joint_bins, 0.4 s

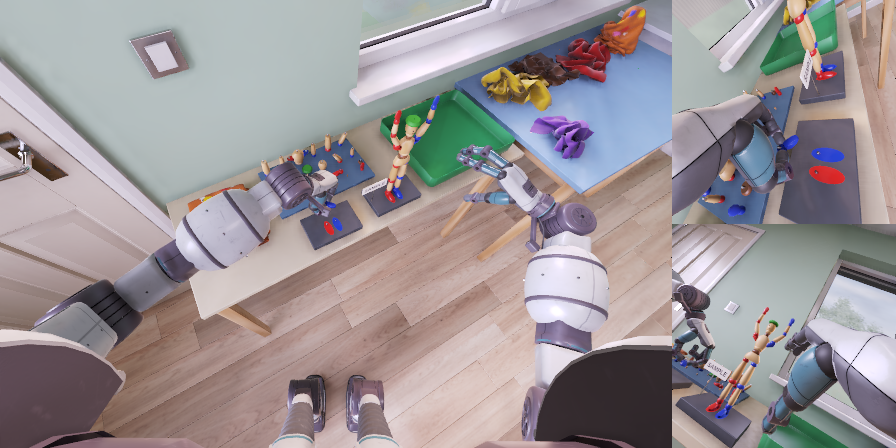R joints 10 21 21 89 116 -69 -88, 593 -354 903, 56 66 -50, 33 38 87, 119, tips 21 -14 152, 30 130 154, 6 130 154. L joints 35 32 -50 107 21 -62 26, 593 40 769, 1 1 -100, -88 47 0, 2, tips 24 -41 132, 27 -73 135, 9 -55 81. Torso joints 545. Base. Camera 124 1 1505, 47 0 -88, 1 -100 0

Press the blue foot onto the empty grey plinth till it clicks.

128 128 128 128 128 128 128 255 128 128 128 128 128 128 128 128 128 145 138 110 123 176 149 73 0 128 128 128 128 128 128 128 128 128 128 128 128 128
